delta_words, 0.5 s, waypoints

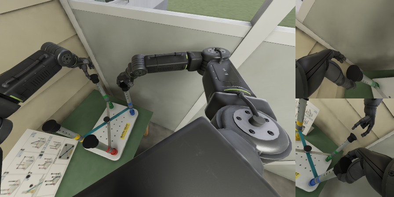R -134 440 386, -3 100 3, -92 -4 39, 33, tips 12 17 104, 21 62 105, 5 62 105, -8 36 47, -19 36 43. L -334 386 451, 3 100 4, 13 3 -99, 68, tips 12 1 105, 20 -80 105, 5 -79 105, -8 -34 55, -18 -33 50. Base. Camera 832, 0 82 57, 100 0 0

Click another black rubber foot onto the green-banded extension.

R down 18 near 1 tipaway 0 close 15t505539484i497478494m499480492r500500500l500500500 L right 0 open 1t500500500i500500500m499499500r500499500l501500499 B500500500
